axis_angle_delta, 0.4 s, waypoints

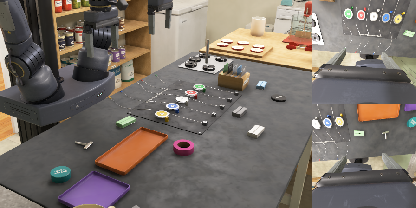R 406 -174 265, 0 0 -100, 0 -100 0, 110. L 409 169 264, 0 0 -100, 0 -100 0, 110. Base. Camera 1125 -1032 584, -47 78 -42, 85 52 1

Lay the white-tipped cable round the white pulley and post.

right position: 0.3 0.0 -0.2; rotation: -0.13 0.97 -0.21 0.1
left position: 0.4 0.0 -0.2; rotation: 0.08 0.95 0.31 0.1
